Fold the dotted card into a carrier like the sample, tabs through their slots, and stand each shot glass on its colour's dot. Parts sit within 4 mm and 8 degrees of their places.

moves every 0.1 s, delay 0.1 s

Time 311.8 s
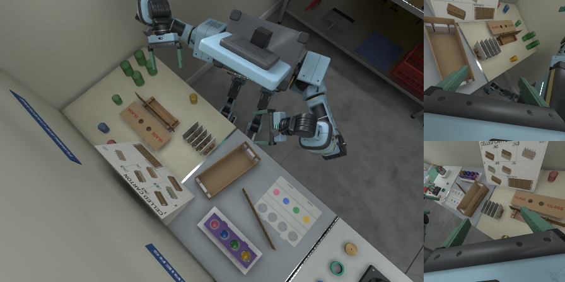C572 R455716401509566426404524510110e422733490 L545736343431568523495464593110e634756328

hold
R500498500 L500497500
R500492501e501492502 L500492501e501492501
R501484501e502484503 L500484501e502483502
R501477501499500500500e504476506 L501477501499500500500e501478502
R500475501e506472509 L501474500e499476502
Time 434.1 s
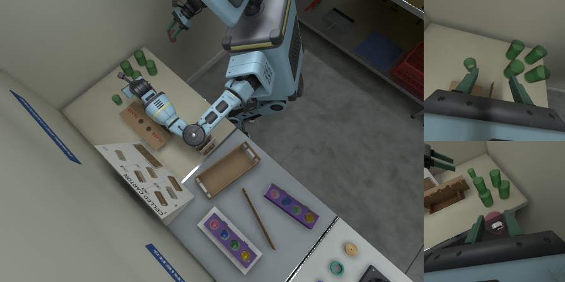C572 R443764489432560459449500586043e515754577 L396772415448569550570500572068e482748339

L476520493500501499500
L467526490499502499500
L464529488499502499500
L465528489
L473521491500501500500
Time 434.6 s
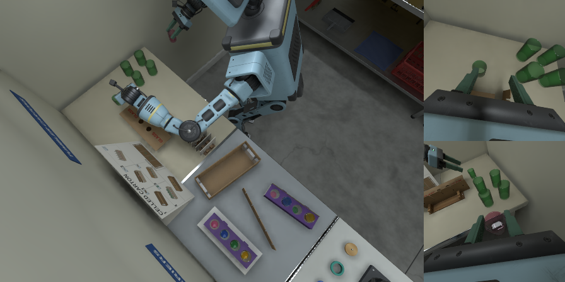C572 R443764489432560459449500586043e515754577 L382783410450571550571500570068e477752347

L482513494
L491506497
hold
hold
hold
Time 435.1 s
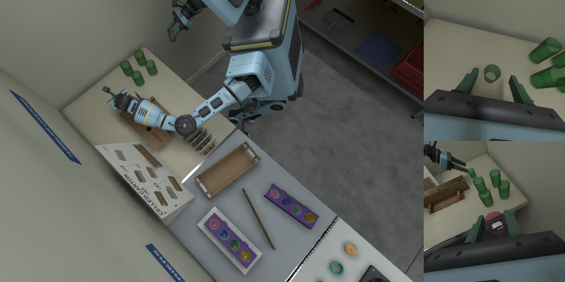C572 R443764489432560459449500586043e515754577 L374789408451571551572500570068e473755353

L496504502
L492508505
L490513509
L489515511
L491514510
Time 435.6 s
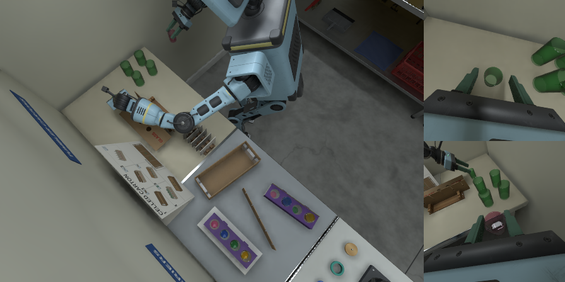C572 R443764489432560459449500586043e515754577 L370794410451571551572500570068e471756357

L494510507500500500500
L497506503
hold
hold
L500499499500500500469
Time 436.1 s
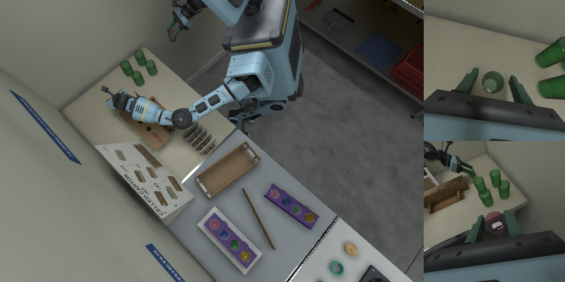C572 R443764489432560459449500586043e515754577 L368797412451571551572500570068e469757363

hold
L500500500
hold
hold
hold
L500500500500500500493
L500500500500500500504
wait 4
R497498505500498500500 L500492500
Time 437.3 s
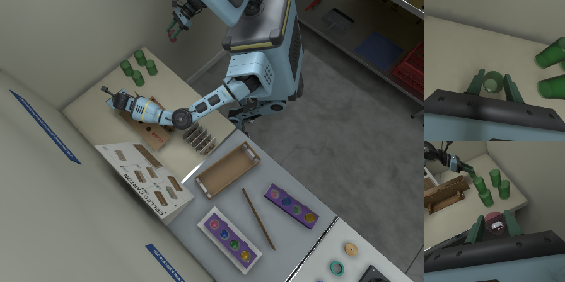C572 R443764489432560459449500586043e515754577 L368797412451571551572500570042e469757363

R493497511500495500500 L500482500
R488495520500491500500 L502467501
R485494525500488500500 L506457503500501500500
R487493522500490500500 L514452506500502500500
R491495515500493500500 L522455510500503500500
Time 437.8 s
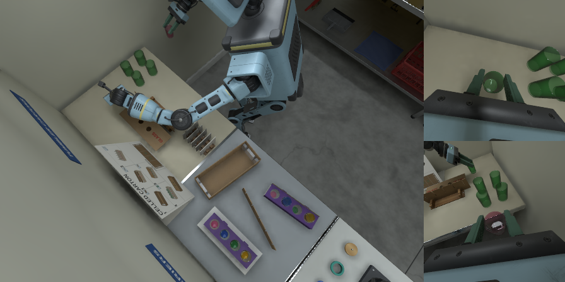C572 R439762496437560451439500579043e519750582 L369785413451571551572500569042e468752360

R496497508 L529460512500504500500
L533464514500505500500
R500500500 L538474517500506500500
L543484519500507500500
L547493521500508499500
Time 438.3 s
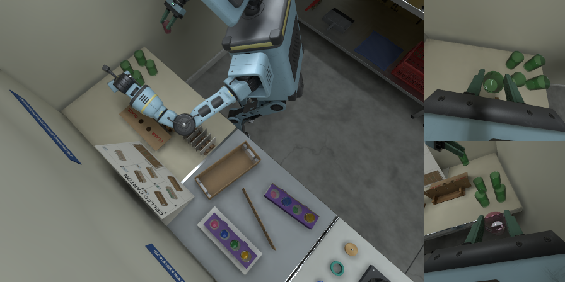C572 R436761500440560447434500575043e520748583 L387764421455571555578501563042e474746348

L549498522501508499500
L550500522501507500500
L550501522500507500500
L548501522500507500500
L544501520500507500500
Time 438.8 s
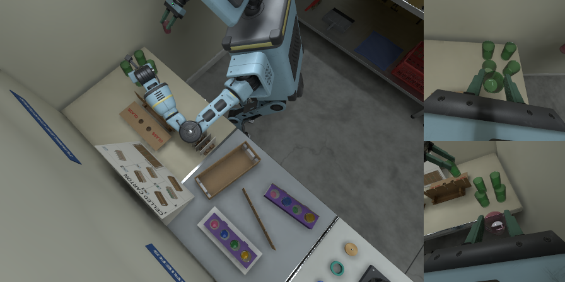C572 R436761500440560447434500575043e520748583 L411763432462571560585500553042e479747342

L533500515500505499500
L522500509500504499500
L510500505
L503500502
hold
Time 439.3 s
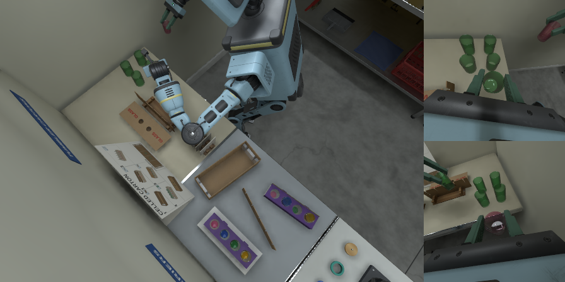C572 R436761500440560447434500575043e520748583 L427763438468571563589500546042e481747340

hold
B499501501
B497503505
B494506510
B490510516
B486514521
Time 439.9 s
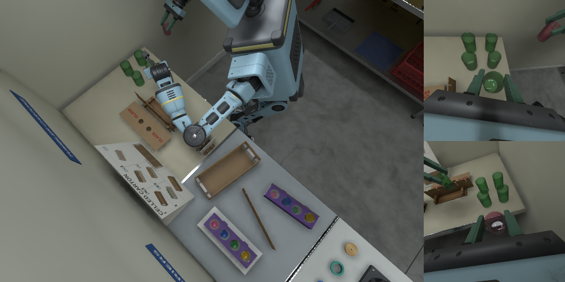C572 R436761496441560446432500574043e519748581 L428763434467571562588500548042e483747338

B483517526
B480519531
B477522536
B475525540
B472527544
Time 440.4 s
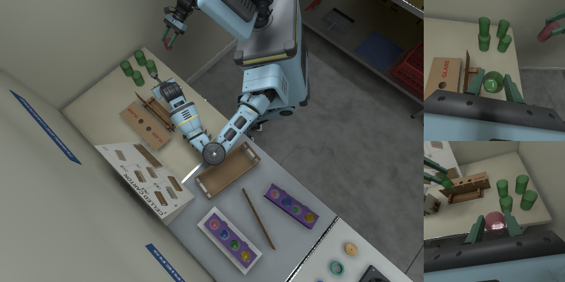C572 R441761468448560440424500565043e514748564 L439763406460571558582500557042e503747318

B469529547
B467531551
B465533554
B463534556
B462535558
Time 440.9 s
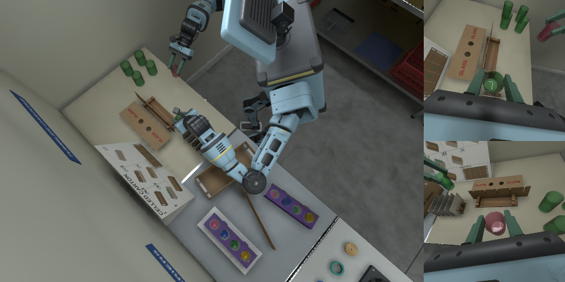C572 R454761424460560431413500550043e508748533 L465763363450571549570500572042e542747290

B461536560
B460537561
B459537561
B460537561
B460537561
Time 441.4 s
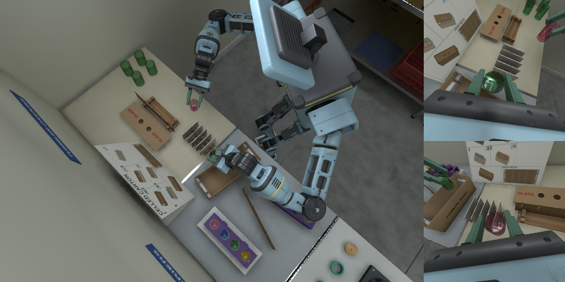C572 R482761376477560424404500529043e509748495 L506763318440571537552500586042e597747265

B461537560
B461536559
B463535557
R500500501499500500500 B464533555
B466531552
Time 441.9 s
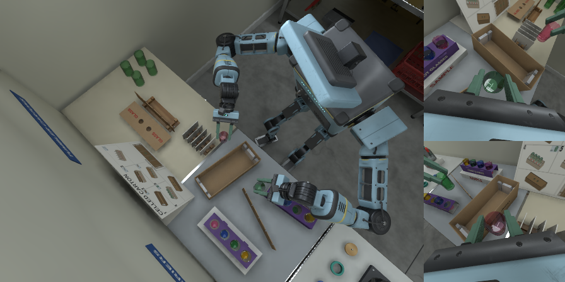C572 R518761336494560420400500508043e519748457 L554763285433571523532500595042e656747253

B469529549
B471528545
B474526541
B476523537
B479520532
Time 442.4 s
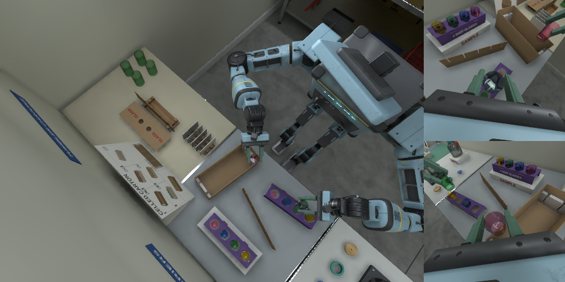C572 R552761311508560420400500490043e532749430 L596763267430571511515500599042e703747253

L499500501 B482517527
B486514522
B489511518
R499500500 B493508512
B496504507
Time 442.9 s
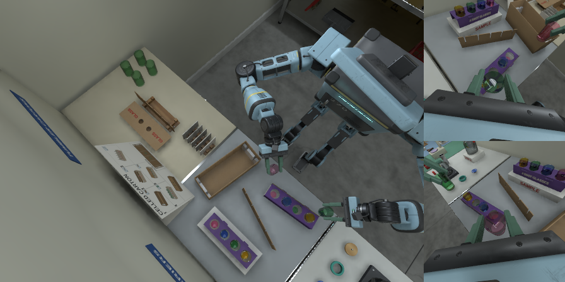C572 R571761301515560421402500482043e542749416 L619763261430571504506500600042e729747257

hold
hold
hold
hold
hold
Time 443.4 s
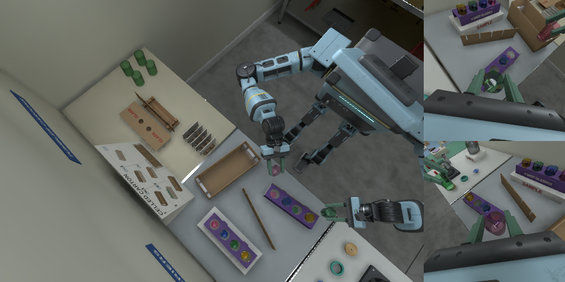C572 R572761300515560421402500481043e543748415 L620763261430571504505500600042e732747257

R503506493 L493506502
R506513484 L484513504
R508521474 L474522506
R510525467500499500500 L468526507
R512528465 L466529508
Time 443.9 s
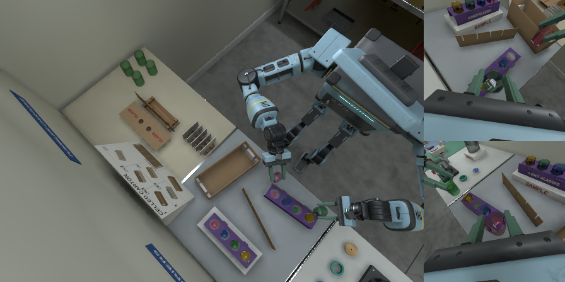C572 R575767292516560422402500481043e545751409 L612770262430571504506500600042e726751257

R511527468 L468528508
R509526477 L477527506
R505526486 L488526503
R503525494 L495525501
R501524499 L499523501
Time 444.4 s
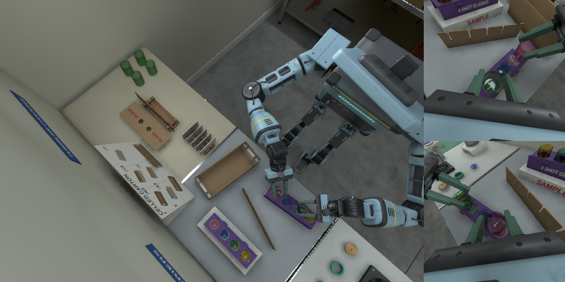C572 R579782279516560422402500480043e551759396 L600785265430571504506500600042e714760259

R500522501e502506502 L500522500
R500521501e502505502 L500521500
R500518500e503507501 L500519500
R500516500 L500515500
R500512500 L501511500
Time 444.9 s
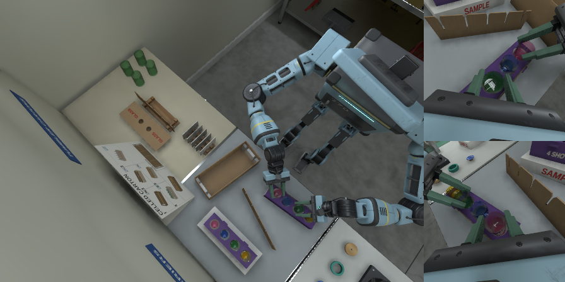C572 R579793279516560421402500480043e553764397 L600796265429571504506500600042e715765262

R500507500 L500507500
R500504500
R500503500501499500500
hold
hold
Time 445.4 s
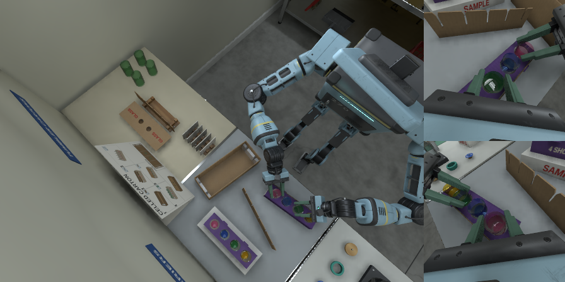C572 R579795279516560422402500480043e554765397 L600797265429570504506500600042e715766262

R500500499500500500500 L500500499500500500500
hold
hold
hold
R499501500500500500510 L499501500500500500510
R500501500500500500506 L499501500500500500506
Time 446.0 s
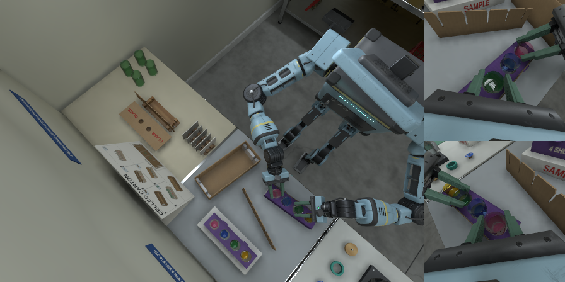C572 R579795278516560422402500479043e554765397 L600797265429570504506500600042e715766262

L500500500
R500499500
hold
R499497502 L502498500
R499494505 L504496500
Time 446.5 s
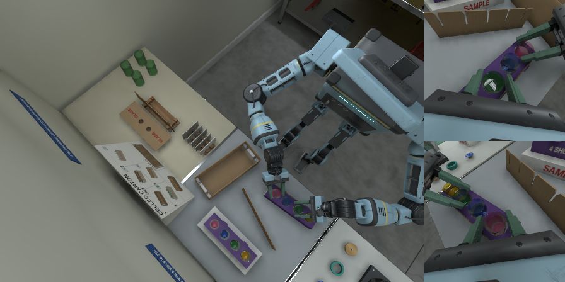C572 R579795278516560422402500479049e554765397 L600797265429570504506500600048e715766262

R499484510 L509486500
R498474514500500500519 L515475499500500499520
R495467521 L522467499
R494465528 L528466499500500500500
R493466533 L533467498
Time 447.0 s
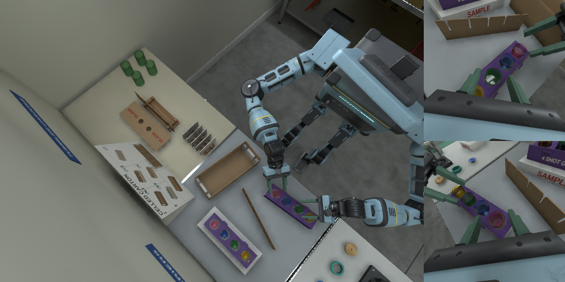C572 R578785285516560422402500480066e550761402 L606787265430571504506500600065e721761260

R493469535 L536469498
R494476529e491485525 L530476498
R497485519e494487517 L520484499
R498493509 L510493499
hold
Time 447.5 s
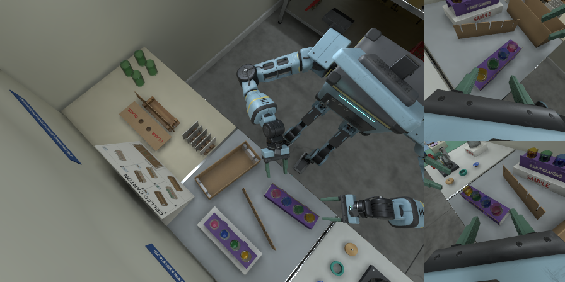C572 R575771301516560422402500480068e544753416 L622773264429571504505500600068e736751259

hold
hold
L500500500499500500500
R500500500
hold
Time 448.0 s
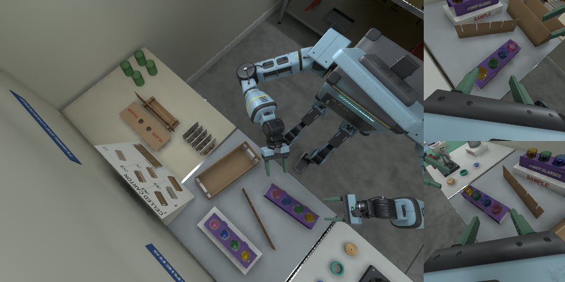C572 R575770301516560422402500479068e544753417 L623773264429571504505500600068e737751259

hold
hold
hold
hold
hold
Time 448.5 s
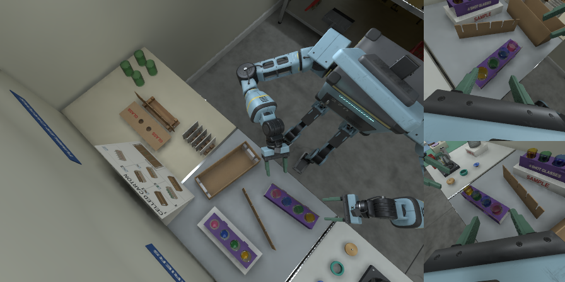C572 R575770301516560422402500479068e544753417 L623773264429571504505500600068e737751259

hold
hold
hold
hold
hold
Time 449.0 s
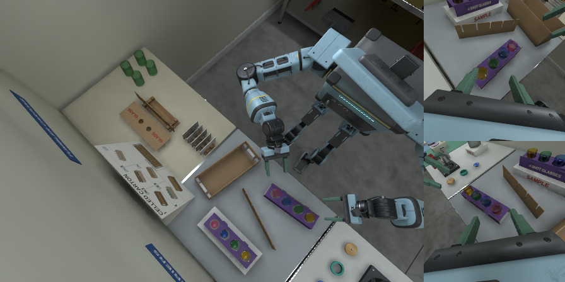C572 R575770301516560422402500479068e544753417 L623773264429571504505500600068e737751259

done
